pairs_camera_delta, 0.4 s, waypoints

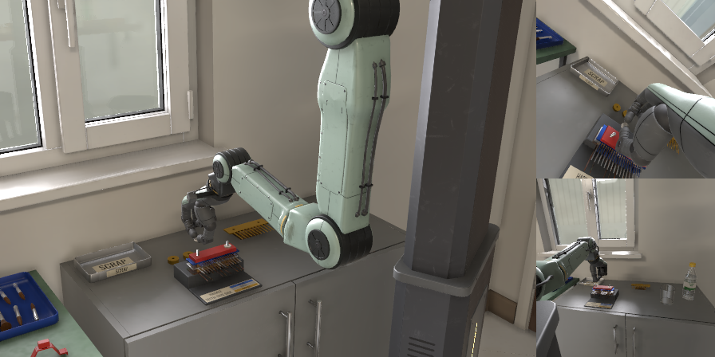R -168 151 1642, -2 93 37, -57 -31 76, 3, tips 23 41 128, 24 72 131, 9 54 76, -14 51 67. Base. Camera 1653, 2 -93 -36

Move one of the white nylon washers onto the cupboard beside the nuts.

position x=-6 y=-22 z=+92 rotation rx=-0.1 ry=+0.0 rz=+0.0 grip=-3 thumb thumb_x=+0 thumb_y=+4 thumb_z=-2 index index_x=+0 index_y=-3 index_z=-2 middle middle_x=+0 middle_y=+0 middle_z=+0 ring ring_x=+0 ring_y=+0 ring_z=+0 | base forward=+0 left=+0 turn_left=+0.0
